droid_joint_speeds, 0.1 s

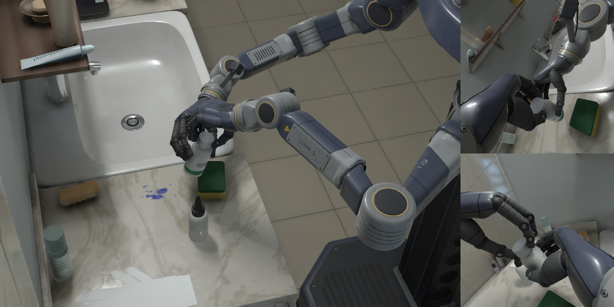R joints 53 46 -78 85 106 -29 -1, 576 -48 146, 6 91 -40, 95 6 29, 38, tips 16 18 124, 21 71 125, 4 72 125, -12 70 122, -28 67 109. L joints 27 89 -86 92 67 -45 16, 556 -42 192, 28 -12 -95, -54 80 -26, 27, tips 15 -27 124, 21 -68 125, 3 -69 125, -12 -64 121, -28 -65 109. Torso joints 573. Camera 836 1062 1345, -20 -66 -73, -96 26 3

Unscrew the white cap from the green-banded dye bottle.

[0.00, 0.00, 0.00, 0.00, 0.00, 0.00, -0.01, 0.76, 0.000, 0.000, 0.000, 0.000, 0.000, 0.000, 0.000, 0.000, 0.000, 0.000, 0.000, 0.000, 0.000, 0.000, 0.000, -0.31, -0.23, 0.12, 0.27, -1.43, -1.03, 2.24, 0.87, 0.000, 0.000, 0.000, 0.000, 0.000, 0.000, 0.000, 0.000, 0.000, 0.000, 0.000, 0.000, 0.000, 0.000, 0.000, 0.000]
